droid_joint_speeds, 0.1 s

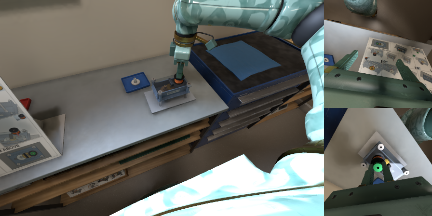R joints 110 47 -97 101 131 -107 31, 514 -236 957, 0 0 -100, -84 54 0, 23. L joints 142 69 -104 115 164 -135 97, 402 337 1106, 0 -1 -100, 1 100 -1, 110. Torso joints 257. Base. Head -21 55. Camera 168 -26 1280, 53 -20 -82, -36 -93 0

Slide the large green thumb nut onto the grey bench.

[-0.32, 0.00, 0.43, -0.01, 0.01, -0.34, -2.07, 0.86, 0.00, 0.00, 0.00, 0.00, 0.00, 0.00, 0.00, 0.00, 0.000, 0.000, 0.000, 0.00, 0.00, 0.00]
